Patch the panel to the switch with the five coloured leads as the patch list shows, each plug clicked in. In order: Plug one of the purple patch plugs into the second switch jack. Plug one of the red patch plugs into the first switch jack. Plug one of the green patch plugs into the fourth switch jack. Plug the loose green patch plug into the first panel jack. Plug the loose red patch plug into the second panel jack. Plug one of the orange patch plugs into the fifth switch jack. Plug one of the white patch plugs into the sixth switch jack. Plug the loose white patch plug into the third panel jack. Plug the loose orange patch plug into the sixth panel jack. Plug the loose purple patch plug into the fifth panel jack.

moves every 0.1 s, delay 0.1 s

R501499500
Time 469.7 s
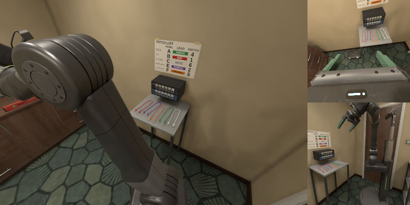C538 R405551372536565567584507447110e468516297 E506537

B500499502
B500497507
R502500500 B500495514
B500492521
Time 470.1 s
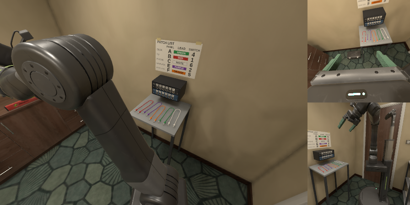C538 R405551372536565567584507447110e468516297 E506537

B500489528
B500487534
B500485541
B500483547
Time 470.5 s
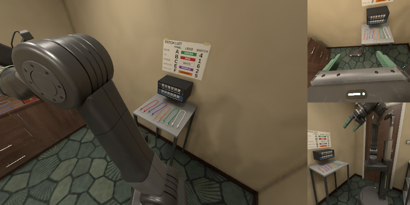C538 R406551372536565567584507447110e468516298 E506537

B500480552
B500478557
B500476562
B500475567
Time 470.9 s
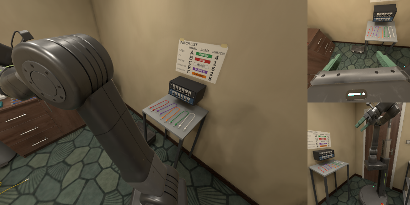C538 R406551372536565567584507447110e467516298 E506537

B500474571
B501472574
B501471577
B501470580
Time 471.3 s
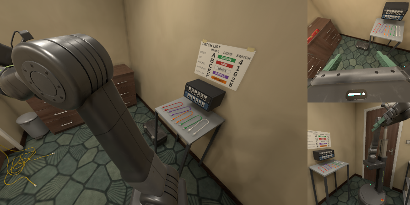C538 R406551372537565567584507447110e467516299 E506537

B501469581
B501469582
B501469583
B501469583
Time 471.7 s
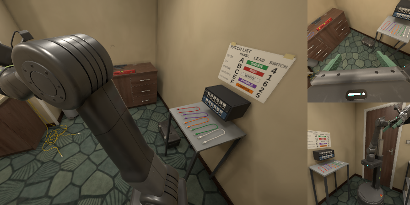C538 R405551372536565567584507447110e467516299 E506537

B501469582
B501469581
B501470580
B501471577
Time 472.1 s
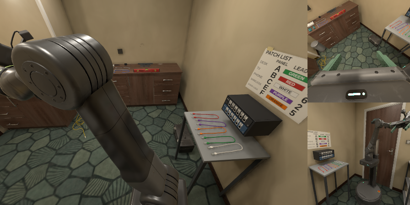C538 R405551372537565567584507447110e467516299 E506537

B501472574
B500473571
B500475567
B500477562
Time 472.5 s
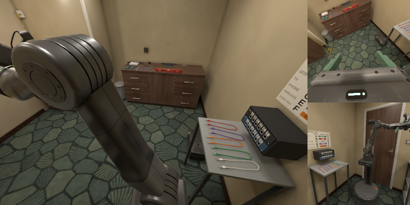C538 R405551372536565567584507447110e467516298 E506537

B501478557
B500480552
B500483547
B500485540
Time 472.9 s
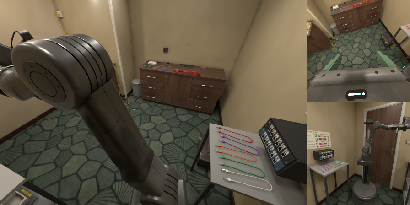C538 R405551372536565567584507447110e467516298 E506537

B500487534
B500489528
R502499500 B500492521
B500495514
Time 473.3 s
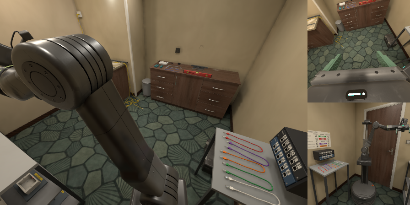C538 R405551372536565567584507447110e467516298 E506537

B500498507
hold
hold
hold
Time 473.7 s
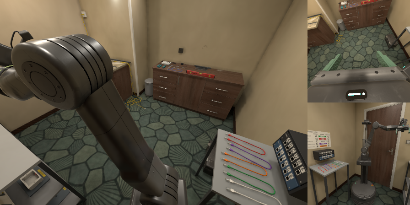C538 R405551372536565567584507447110e468516297 E506537

hold
E498500
E483501
E456503
E423505
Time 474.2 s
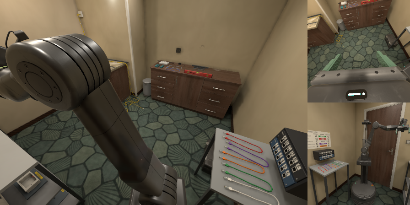C538 R400551368534565568586507450110e465516296 E504537

E393507
E369509
E354510
E350510
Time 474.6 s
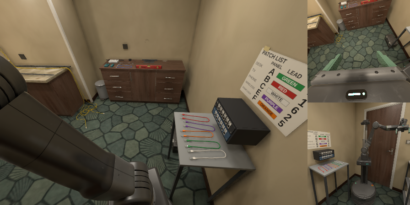C540 R348551309500565576600507494110e439515273 E477539

E357509
E374508
E401506
E436504
